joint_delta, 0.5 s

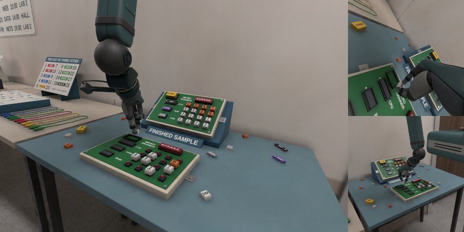R joints -16 65 128 -51 -13, 437 116 73, 7 -12 -99, 90 44 1, 5, tips 15 32 124, 16 60 126, 7 44 72. Torso joints 842. Base. Camera 63 -249 272, 82 50 -29, 53 -85 5

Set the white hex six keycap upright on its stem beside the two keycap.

R693543609352494497t500502500i500498500m500500500 B500500500
